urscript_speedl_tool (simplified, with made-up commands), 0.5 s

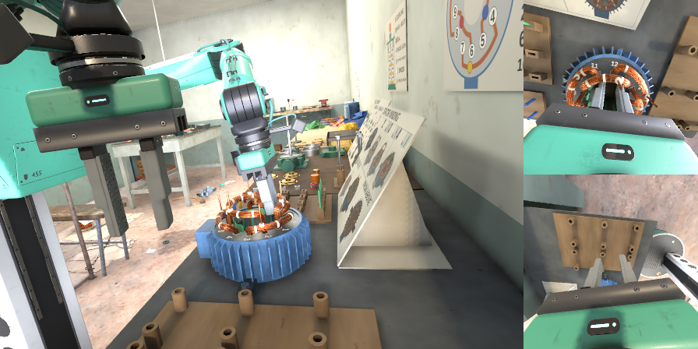R -126 90 262, 1 100 0, -100 1 -4, 32. L -6 207 579, 14 99 -3, -23 0 -97, 21. Base. Camera 1122, -3 23 97, 99 13 0

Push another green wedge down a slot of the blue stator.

right: speedl(in_tool([0.000, 0.001, 0.000, 0.00, 0.00, 0.00]), a=5)
right: rq_move(180)
left: speedl(in_tool([0.025, -0.075, -0.136, 0.00, 0.00, 0.00]), a=5)
left: rq_move(207)
set_base([0.000, 0.000, 0.000])
